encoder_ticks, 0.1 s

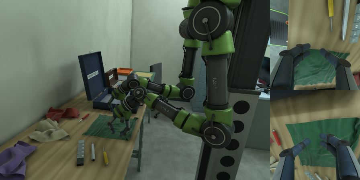R joints -20 -7 115 -18 -61 -157, 497 -107 887, 17 0 -99, -99 2 -17, 25, tips 0 -21 146, 12 20 147, -12 20 146. L joints -27 -19 124 -30 -64 -140, 417 122 882, 18 2 -98, 97 17 18, 24, tips 0 21 145, 12 -20 146, -12 -20 146. Torso joints 663. Base. Camera 219 847 1356, 15 -94 -31, -98 -18 5
1816,1968,3351,1839,1356,267,25,0,-21,146,12,20,147,-12,20,146,1742,1832,3457,1702,1322,456,24,0,21,145,12,-20,146,-12,-20,146,663,0,0,2048

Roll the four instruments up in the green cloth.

1841,2077,3243,1860,1339,245,24,0,-21,146,12,21,147,-12,20,146,1840,1883,3433,1762,1288,394,24,0,21,145,12,-21,146,-12,-20,146,663,0,0,2048
